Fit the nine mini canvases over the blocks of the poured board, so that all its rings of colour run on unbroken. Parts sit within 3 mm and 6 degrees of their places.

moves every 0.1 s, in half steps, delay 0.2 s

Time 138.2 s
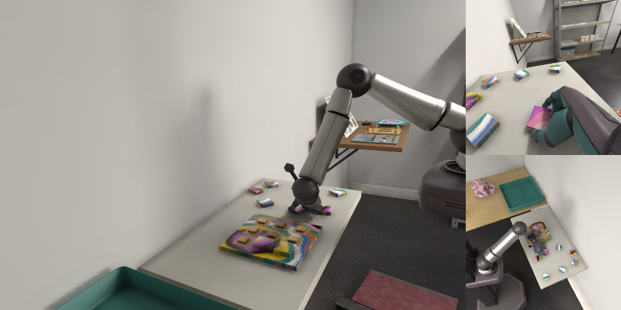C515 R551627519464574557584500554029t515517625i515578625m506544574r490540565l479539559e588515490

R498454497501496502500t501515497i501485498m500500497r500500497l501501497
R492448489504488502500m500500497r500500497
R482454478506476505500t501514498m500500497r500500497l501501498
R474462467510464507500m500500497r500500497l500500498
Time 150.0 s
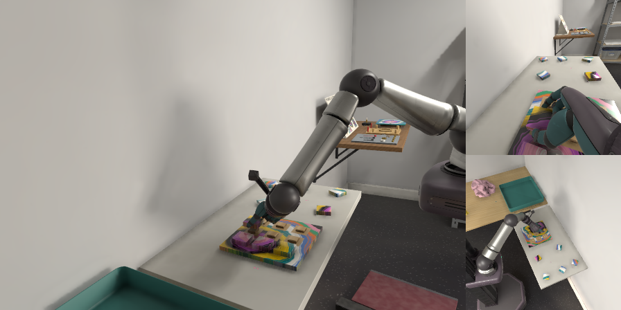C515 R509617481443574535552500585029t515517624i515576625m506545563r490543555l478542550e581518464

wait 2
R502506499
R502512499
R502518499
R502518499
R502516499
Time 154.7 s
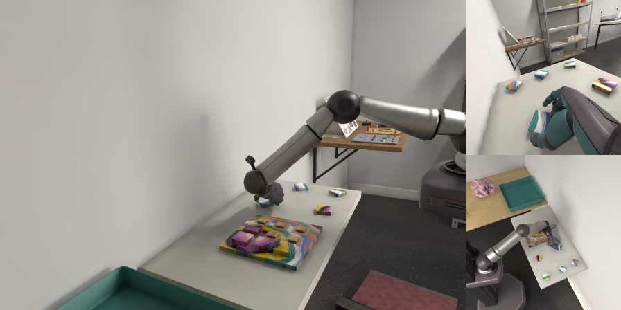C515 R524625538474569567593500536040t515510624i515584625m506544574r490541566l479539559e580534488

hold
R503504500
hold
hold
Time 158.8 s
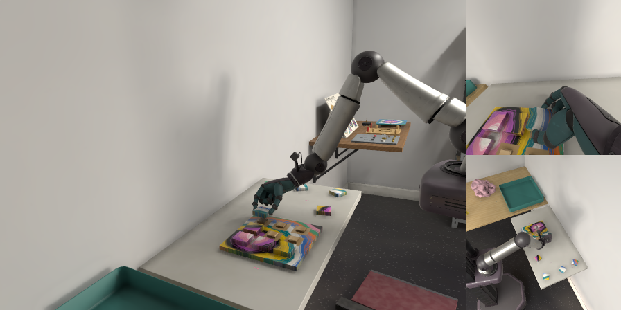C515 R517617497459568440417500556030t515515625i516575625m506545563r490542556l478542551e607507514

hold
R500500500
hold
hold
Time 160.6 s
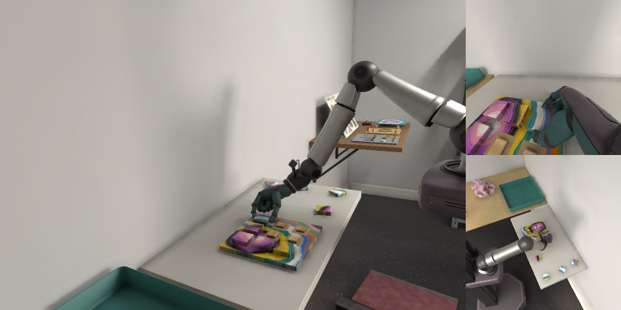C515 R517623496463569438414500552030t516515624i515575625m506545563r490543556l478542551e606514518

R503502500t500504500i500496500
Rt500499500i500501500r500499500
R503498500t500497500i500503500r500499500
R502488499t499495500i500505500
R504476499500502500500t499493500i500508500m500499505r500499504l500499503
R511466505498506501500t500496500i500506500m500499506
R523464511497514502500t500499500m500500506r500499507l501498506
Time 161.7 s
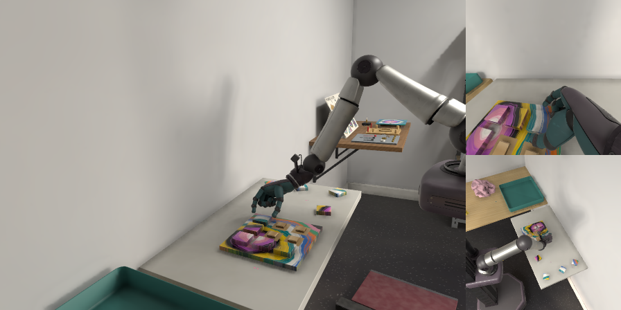C515 R521617499455567442421500562040t515509625i515584625m506544572r490540564l478540556e609506515

R616492570498580504500
R625498576500586503500l501500502
R630500577500590500500
R630500577502592499500
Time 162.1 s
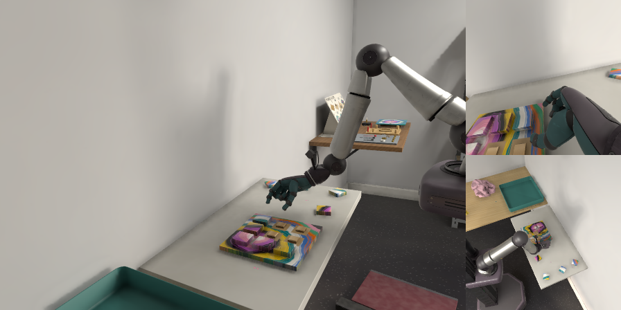C515 R535615508436564459447501585040t515509625i515584625m506544574r490540566l478539558e609499508

R629500575502592496500
R629498575502592496500
R626500575500592497500
R625500573500592497500e489498481
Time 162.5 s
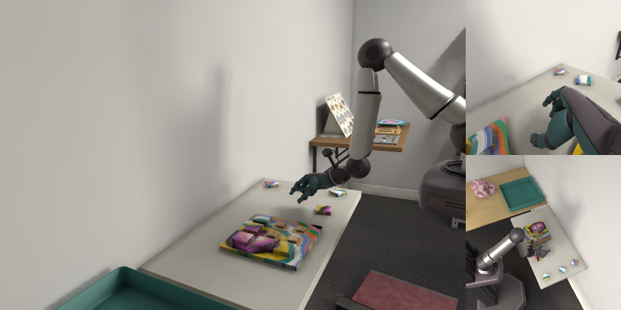C515 R557615524424565500501500600040t515509625i515584625m506544574r490540566l479539559e607497503

R621500574498592497500
R619500575497592495500
R614502574495590493500
R606506570494586492500
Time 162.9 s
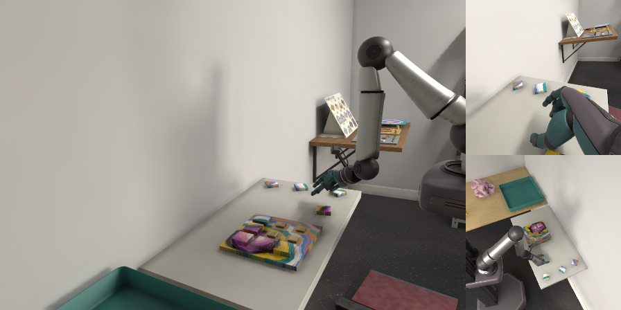C515 R575615536433567533544500590040t515509625i515584625m506544574r490540566l479539559e607496501

R590510561491574491500
R576516552490562493500
R555520539488546494500
R539520527492532496500
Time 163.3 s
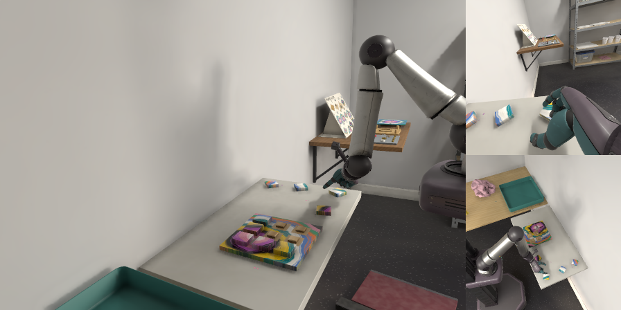C515 R593616548457571556579500561040t515509625i515584625m506544574r490540566l479539559e609496503

R520516515
R512512506497508500500
hold
R503504500
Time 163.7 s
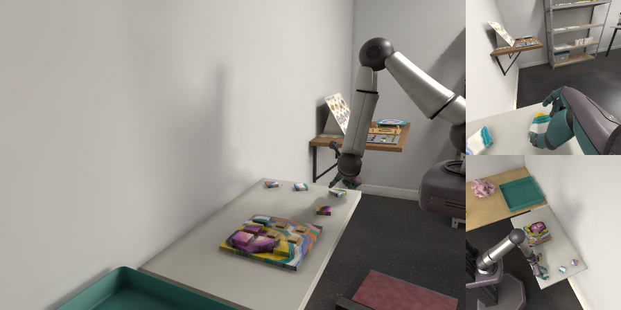C515 R599619553469574560589500546040t515509625i515584625m506544574r490540566l479539559e609498506

R500500500500500500500
R500500500
hold
hold
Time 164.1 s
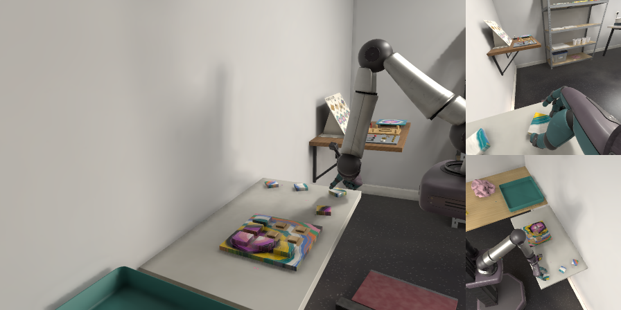C515 R599620553469574559589500546040t515509625i515584625m506544574r490540566l479539559e609498507

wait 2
R502508499
R500518500
R500528500500502500500
R500530500
R502526499
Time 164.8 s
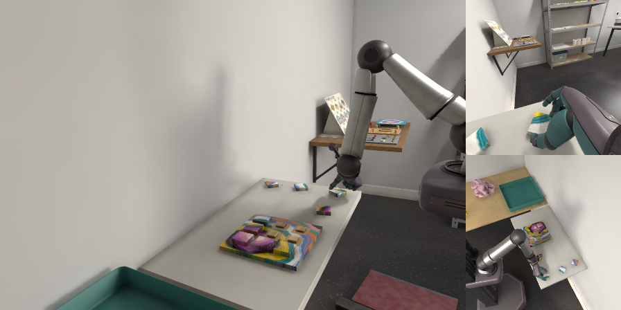C515 R599622553469574559589500546040t515509625i515584625m506544574r490540566l479539559e607501508

R502520499
hold
R503504500
hold
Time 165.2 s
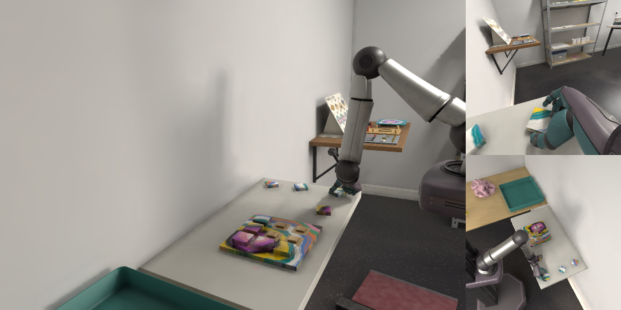C515 R599626553470574560589500545040t515509625i515584625m506544574r490540566l479539559e605504509

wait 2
R502500499t500505500i500494500
R502502499t500501500i500498500
Rt500506500i500494500m500500499r500500499l500500499
Rt500503500i500495500m500500501r499500500l500499500
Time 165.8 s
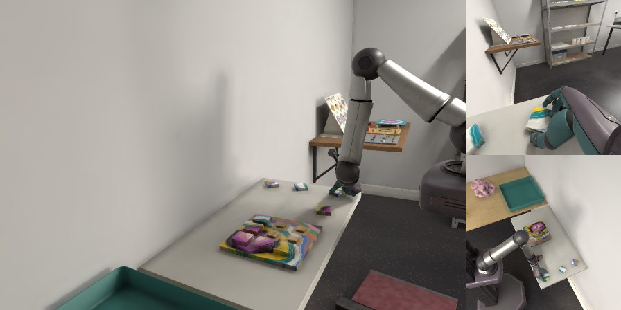C515 R599627553470574560589500545037t515511625i515581625m506544574r490540566l479539559e605504509

Rt500503500r499500500
R503496500t500503500i500496500m500500501r500500501l500500501
R503484500t500502500
R502468499500498500500t501508499i501492499m500500497r500500498l500501498
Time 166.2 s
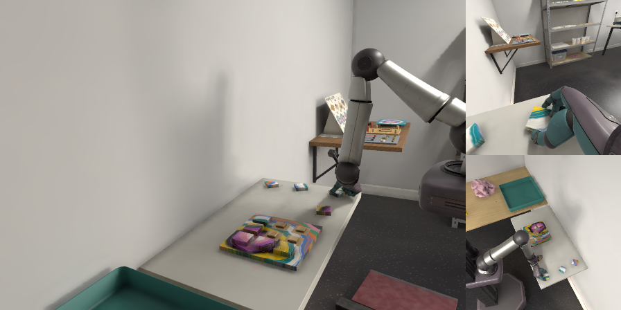C515 R599627553470574560589500545031t515514625i515577626m506544575r490540566l479539560e605504509

R497454492501494502500t501514498i501487498r500500497l501500497
R491450480504488502500t501514498i501486498m500500497r500500497l501500497
R479454463506474505500t501515498i501484497m500500497r500500497l501501497
R468462444509462506500m500500497r500500497l501500498
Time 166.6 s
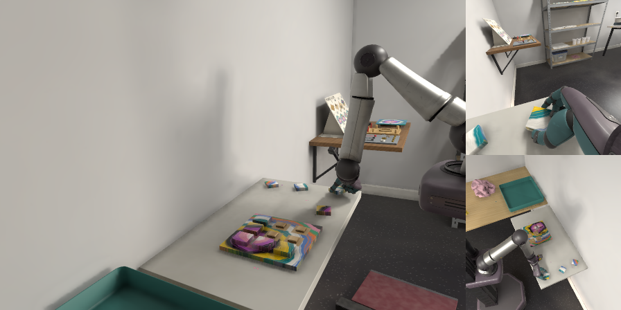C515 R599622552469574559589500546029t515516624i515576626m506544572r490540564l479539557e608499506

R452472421510444507500t501515498m500500497r500500497l500500498
R439482404510432507500m500500497r500500497l500500498
R427490390507420507500
R421496382505414507500m500500497r500501497l500501498
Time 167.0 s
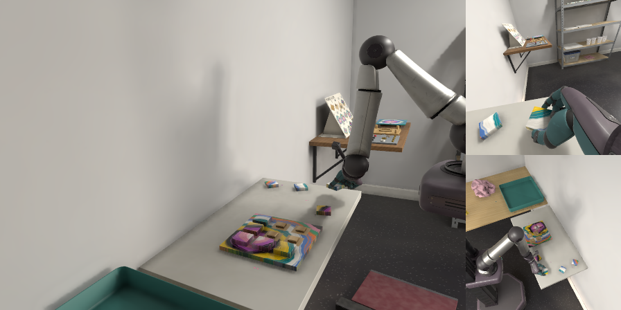C515 R592616543454570554576500565029t515516625i515575625m506544568r490540561l479540555e607496500

R418500377501410504500
R414500375500408503500m500500497r500501498l500501498
R414500375500408503500
R412498376500408503500
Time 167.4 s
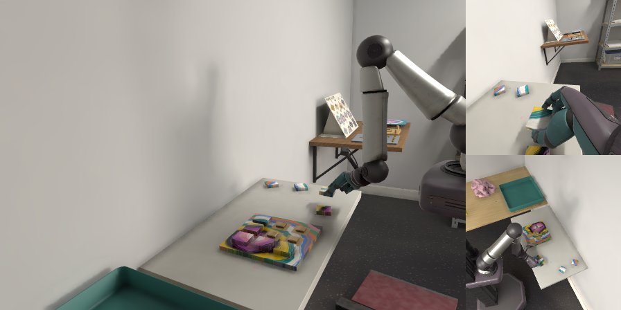C515 R578615523432568528538499593029t515516625i515575625m506544565r490541558l478541552e602497494

R410498377500408503500m500501499r500501499l500501499
R409498378500406503500
R406498378500406500500
R407498379502408499500t500516497r499502499
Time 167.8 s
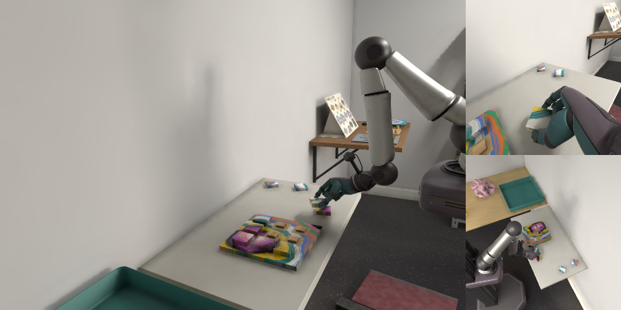C515 R563615501426567491487500599029t515516625i515575625m506544563r490542556l478542551e601497492

R409498383504410495500
R414500389507416493500
R423500402509426491500
R435502419510438490500
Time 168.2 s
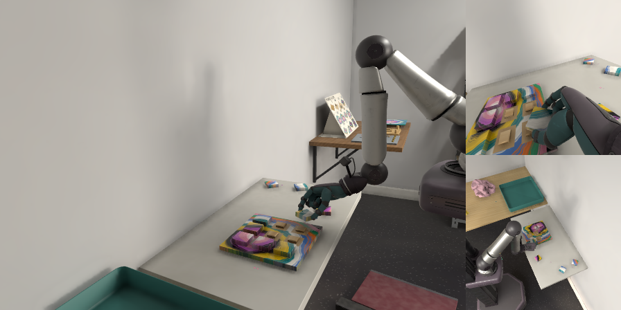C515 R548616480441568456440500580029t514516624i515575625m506545563r490543556l478542551e602496491

R451504441510454493500
R466506463508470494500
R481504479506484498500
R491504491
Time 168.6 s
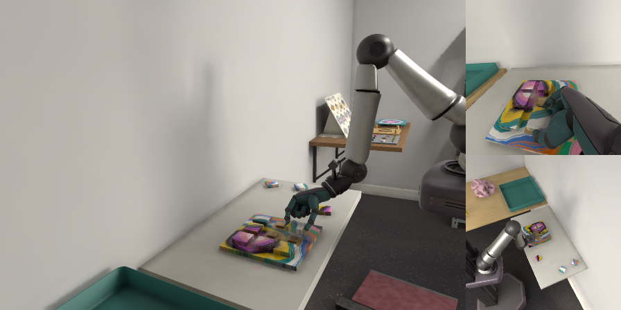C515 R539617466462573443417500556029t514516624i515575625m506545563r490543555l478542550e601496491

hold
R503500500500498500500
hold
hold
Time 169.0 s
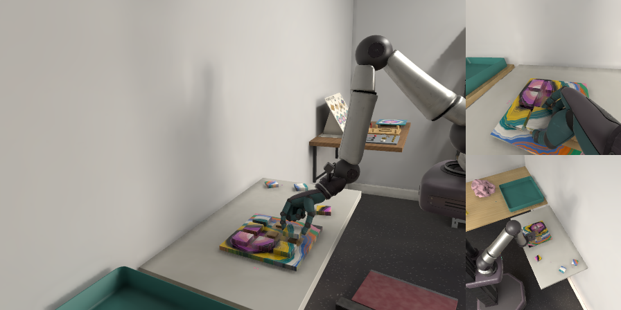C515 R537617464465574443414500552029t514516624i515575625m506545563r490543555l478542550e601497490

hold
hold
R503506500
R503514500500502500500
R503518500
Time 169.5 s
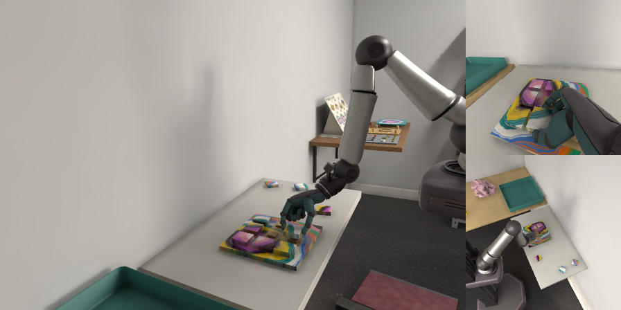C515 R537617464466574443414500551029t514516624i515575625m506545563r490543555l478542550e601497491

R502518499
R500516500
R502514499
R503512500
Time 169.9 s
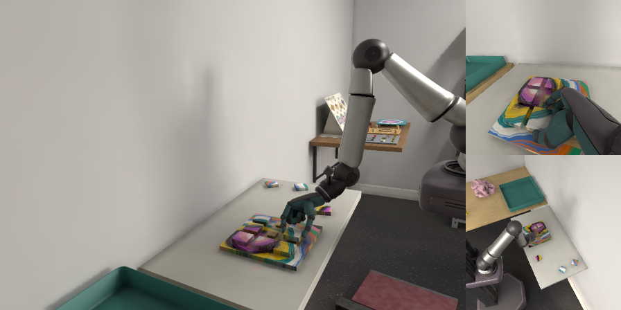C515 R537621464465574443415500552029t514516624i515575625m506545563r490543555l478542550e599499491

R503508500
hold
hold
hold
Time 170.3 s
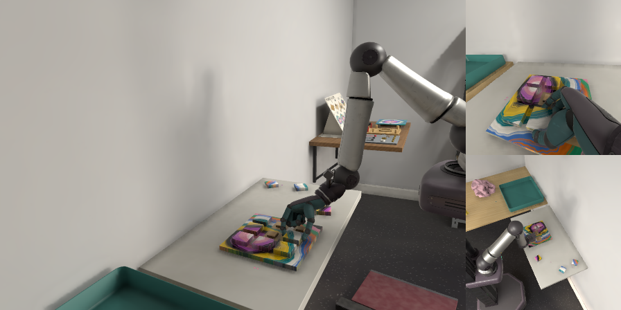C515 R537623464465574443415500552029t514516624i515575625m506545563r490543555l478542550e597501492

hold
R503500500t501508499i501492499
Rt500499500i500499500
Rt500498500i500502500
Rt500496500i500504500
R502488499t500493500i500509500m500499503r500499502l500499501
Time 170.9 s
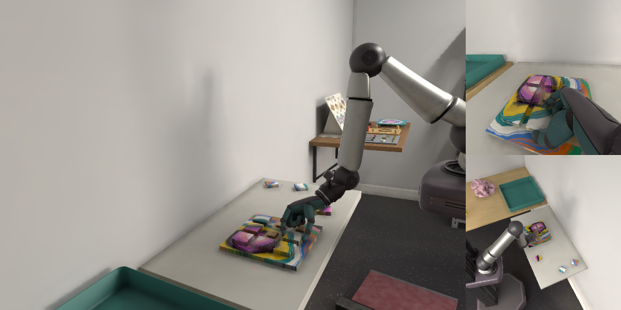C515 R537623464465574443415500552032t514514624i515576626m506545563r490543555l478542550e597501492

R504478499t500495500m500500506r501496504l501497503e511482492
R507468507498498501500t501498500i500504500m500500506r500499505l500498504e522474499
R516466518497496502500m500500506r500499503l501499506
R527470538493494505500m500499505r500501505
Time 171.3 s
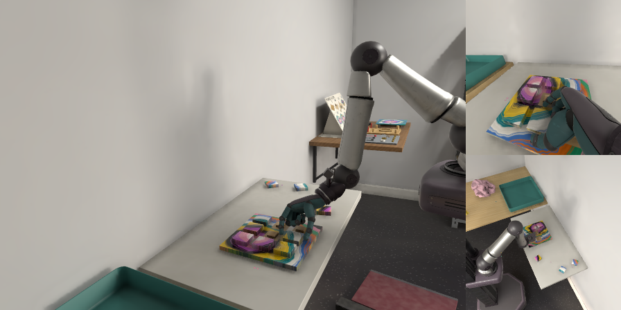C515 R537620464465574443414500552041t514508624i515585626m506544568r490541559l478540553e599499491

R540474553492492506500m500499504l501500504
R555482574489490505500l500499502
R568488592487488506500r500500502l500500501
R576494608489486505500m500500501l500500501e568508596
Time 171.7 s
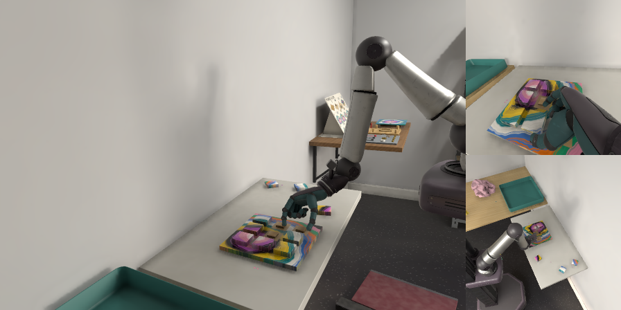C515 R542616472466571439413500548040t515509624i515585626m506543573r490541564l479539559e605497499

R582498616492484503500r500499501e570508585
R586498618498482501500r500499501e565502564
R589500618506480498500
R585500614514482495500
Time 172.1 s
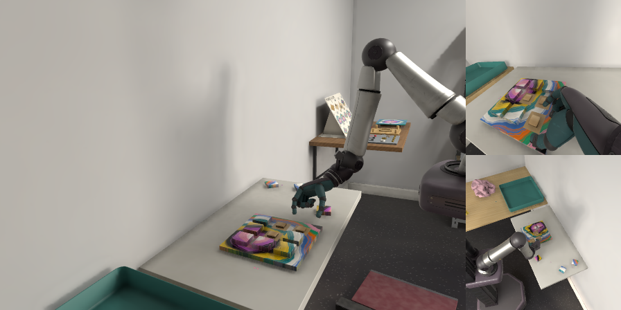C515 R556615492470567432408500540040t515509624i515585626m506543574r490540566l478539560e616498514

R581504607520482491500
R569508591526486489500
R558512574527488490500
R541516554526492491500
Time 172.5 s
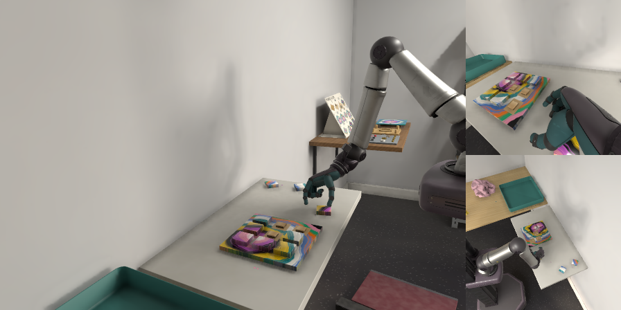C515 R568616508478574437405500532040t515509624i515585626m506543574r490540566l478539560e624496517

R528518536520494493500
R517516520512496496500
R509512509
hold
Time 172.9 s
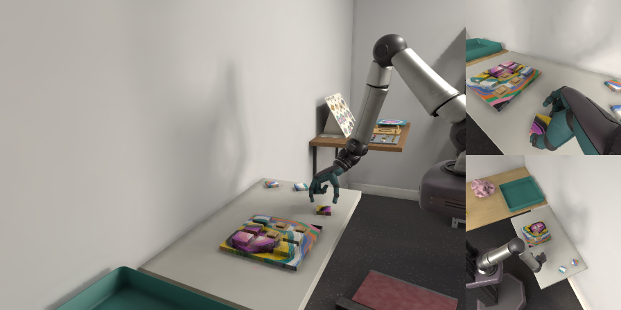C515 R573619515484582446404500529040t515509624i515585626m506543574r490540566l478539560e625495517

hold
R502500499
hold
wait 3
R500500497
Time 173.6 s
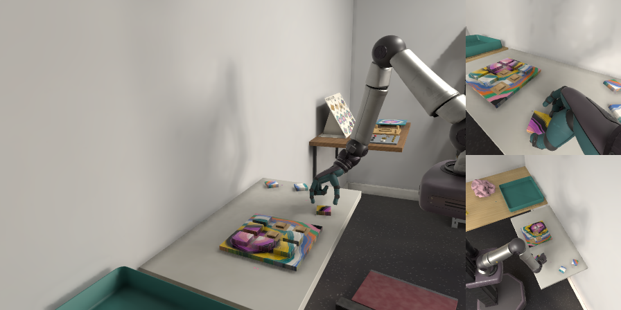C515 R574620516484583446404500528040t515509624i515585626m506543574r490540566l478539560e624496518

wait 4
R502508499
R502518499
R500528497
R502530499
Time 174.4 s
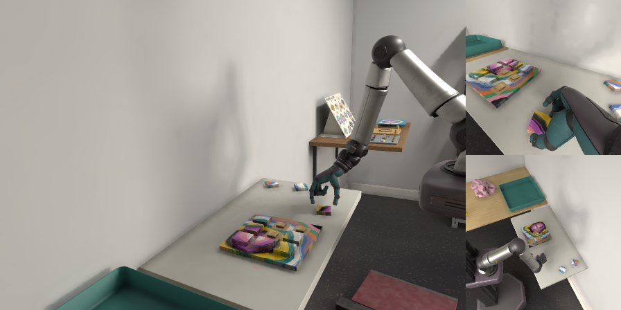C515 R574621516484583446404500528040t515509624i515585626m506543574r490540566l478539560e624497518

R502526499
R502518499
R502510499
hold
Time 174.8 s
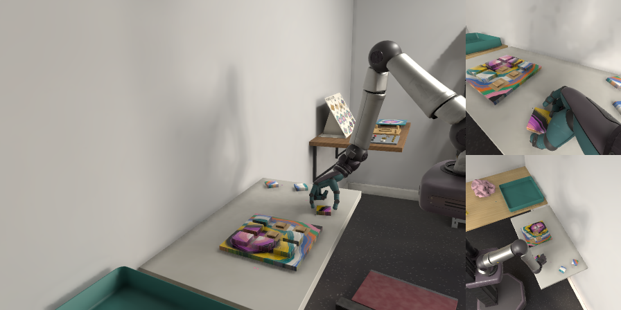C515 R574626515484583446404500528040t515509624i515585626m506543574r490540566l478539560e622500521

hold
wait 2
R502500499t500511500i500490500
Rt500504500i501497500
Rt500503500i500498500
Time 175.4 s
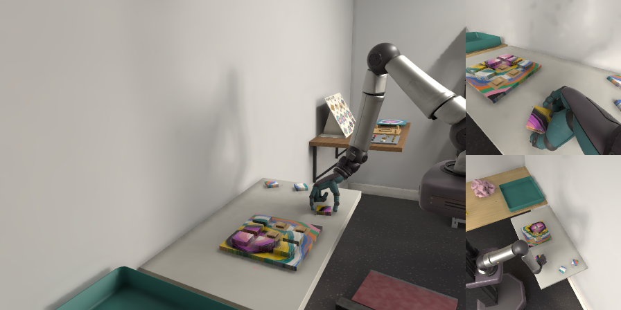C515 R574627515484583446404500528040t515509624i515584626m506543574r490540566l478539560e622501521

R502500499t500503500i500496500
Rt500503500
R502498499t500504500
R502484499i500496499
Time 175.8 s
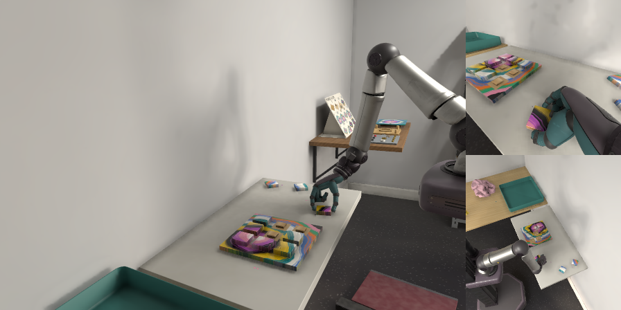C515 R574627515484583446404500528031t515515624i515578626m506543574r490540566l478539560e622501521

R502468499500502500500t500509499i501491499m500500497r500500498l501500498
R497454495496506501500t501515498i502485498r500500497
R490450490492512503500i502486498m500500497l501500497
R481454479485524506500t501516497i501485497m500500497r500500497
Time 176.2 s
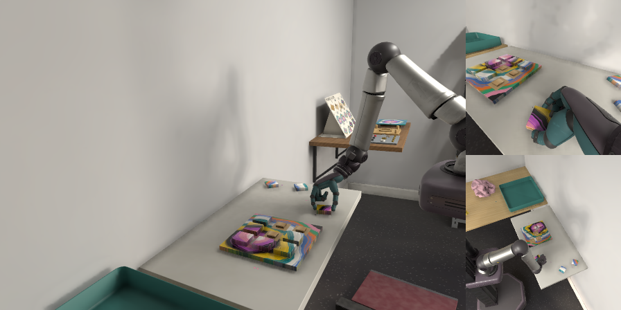C515 R573623515484583446404500529029t515516624i515576626m506543572r490540564l479539558e623498519

R469464470480538509500i501485497m500500497r500500497l501500498
R454474456475554513500m500500497r500500497l500500498
R445484443474566516500
R440492437479572515500m500500497r500500497l500500498
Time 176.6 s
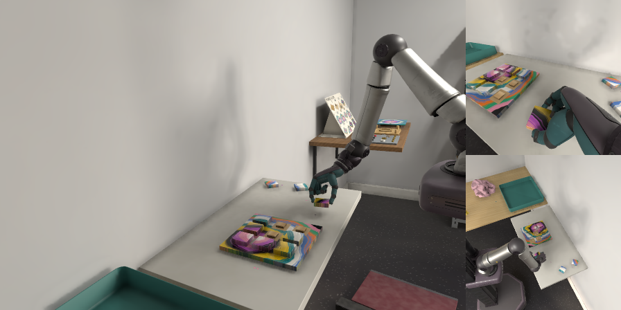C515 R569617512473577443409500542028t515516624i515576625m506543569r490540561l479539556e625494517

R440498437485574513500
R442502438491574509500m500500497r500501497l500501498e409518437
R442502438496574505500
R440502437500572503500m500501498l500501498
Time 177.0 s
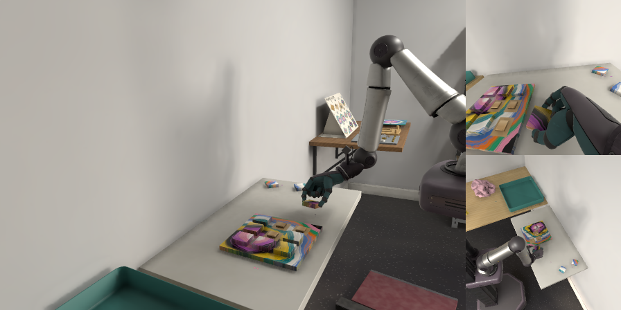C515 R558615502445567450432500573028t515516624i515576625m506543566r491540558l479539553e616497512

R439502435501574502500r499501499l500501499
R438500434500574500500
R433498430502578499500e426524393
R428498426501580494500m500501499r500502499l500501499e436530403
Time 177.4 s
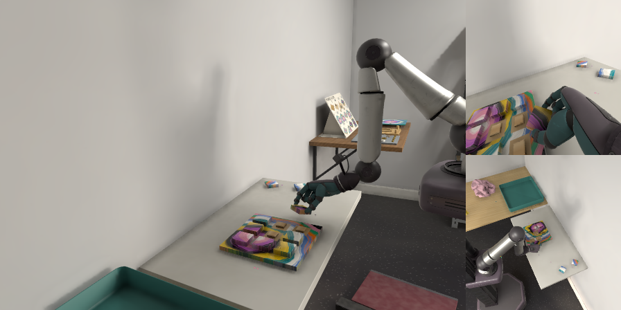C515 R547615493429566475466500594029t515516624i515576625m506544563r490541556l478541551e601499495

R425498426499582488500
R424498424495582479500
R428500426493576473500
R438504436488568469500
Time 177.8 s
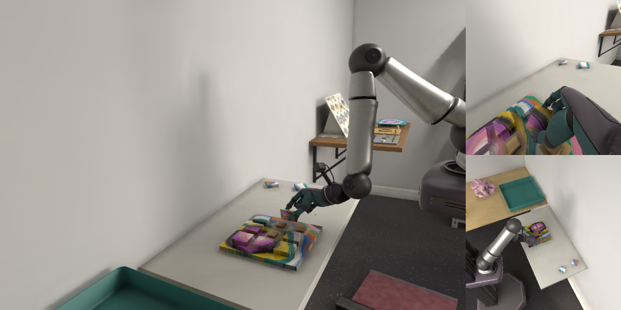C515 R535615483427568508510499600029t515516624i515576625m506545563r490543556l478542551e591504481

R451506449488554472500
R466506465488540476500
R479506478491524484500
R490504490494512492500
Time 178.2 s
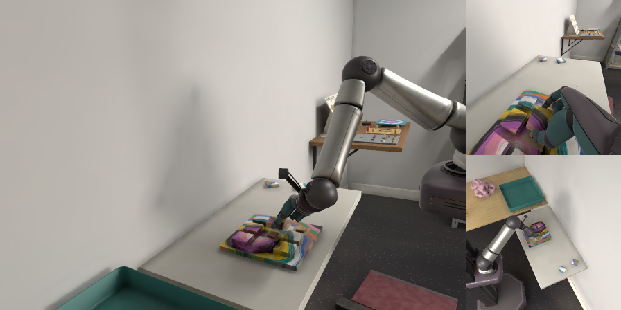C515 R524616473447580528547500588029t515516624i515576625m506545563r490543555l478542551e585513474

hold
hold
hold
hold
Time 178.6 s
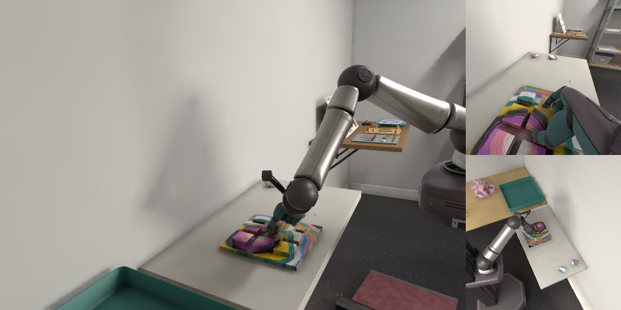C515 R523617472452583529552500586029t515516624i515576625m506545563r490543555l478542551e583516474

hold
hold
hold
hold
R504498502
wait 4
R503506500
